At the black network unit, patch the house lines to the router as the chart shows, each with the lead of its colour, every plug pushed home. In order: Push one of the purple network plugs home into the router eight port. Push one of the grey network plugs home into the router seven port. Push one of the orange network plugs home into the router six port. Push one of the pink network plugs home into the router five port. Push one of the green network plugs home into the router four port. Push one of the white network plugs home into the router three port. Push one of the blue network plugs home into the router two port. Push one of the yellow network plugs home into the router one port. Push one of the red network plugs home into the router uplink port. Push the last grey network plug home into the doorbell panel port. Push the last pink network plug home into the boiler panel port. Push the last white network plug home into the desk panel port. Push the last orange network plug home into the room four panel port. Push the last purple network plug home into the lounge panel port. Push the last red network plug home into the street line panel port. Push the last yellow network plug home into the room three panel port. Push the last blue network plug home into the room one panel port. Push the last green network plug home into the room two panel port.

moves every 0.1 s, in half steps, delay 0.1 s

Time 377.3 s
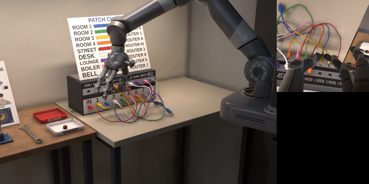C518 R474618642496600507426502432008t500482675i530595676m500513677r470595676e568510622

R464508543
R473504535
R484500522
R490500509
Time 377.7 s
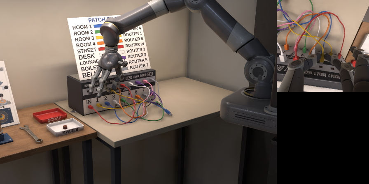C518 R467620651497600507426502432008t500482675i530595676m500513677r470595676e561518626

R497500503
hold
hold
hold
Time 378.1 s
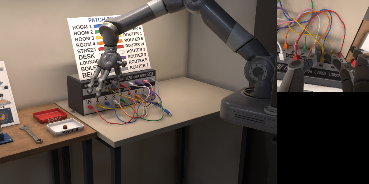C518 R466620651496600507426502432008t500482675i530595676m500513677r470595676e560519627

R497498501
R496498505498500499500
R496498507
R496500507497502501500
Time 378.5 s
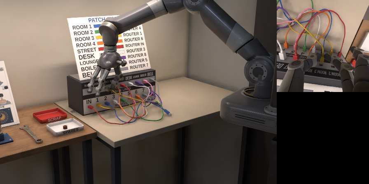C518 R466620652497600507426502432008t500482675i530595676m500513677r470595676e560519627

R496500505
R496500505500500500500
R496500505502498501500
R496500505502496501500
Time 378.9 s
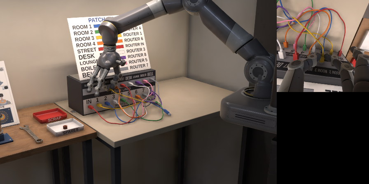C518 R465620653496600506426501433008t500482675i530595676m500513677r470595676e559520628

R496500507503496503500
R494502511503496503500
R494502511503496503500
hold
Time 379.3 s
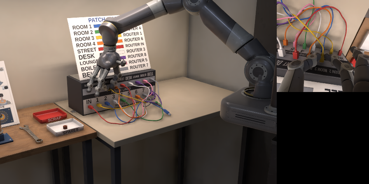C518 R465620654495600508428502430008t500482675i530595676m500513677r470595676e560520628

R496500505502500501500
hold
R496500505
R499500502
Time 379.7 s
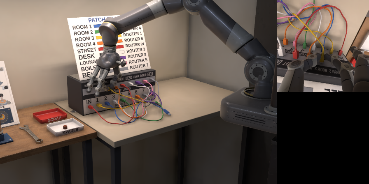C518 R464620654494599509428502430008t500482675i530595676m500513677r470595676e560520628

hold
hold
hold
R500500500
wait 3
R499500504t500517492m500473487
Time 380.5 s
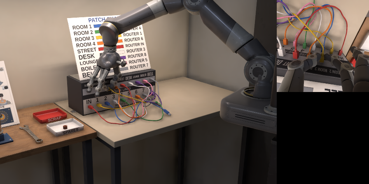C518 R465620654494599509429502430008t500482675i530595676m500514677r470595676e560520627

R496500505502500501500t500505498m500492497
R496500505503500503500t500499500m500501500
R499500502505500504500t500498500m500502500
R504502493504504508500t500498500m500502500
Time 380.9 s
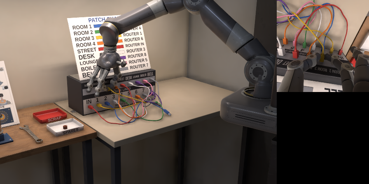C518 R464620655493599510429502430012t500480675i530595676m500515678r470595676e560519627

R510504482502510511500
R514506477502512513500t500499500
R513504481502510511500t500499500i500530481m500497500r500530481
R508504488502506507500m500496500
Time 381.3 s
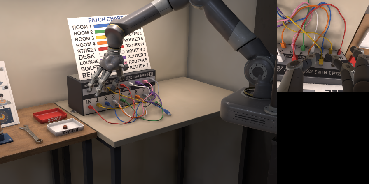C518 R466621651486598513424498435015t500478675i530595676m500516678r470595676e564514625

R504502495m500496500
Rm500496500
R499500502m500496500
R499500504m500496500
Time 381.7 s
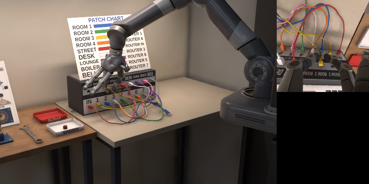C518 R467621650484598514423497437011t500478675i530624657m500512678r470624657e566512623

Rm500496500
Rt500503499m500495498r500499501
Rt500512496i500497503m500483492r500496504
Rt500504500i500500499m500499500r500500499
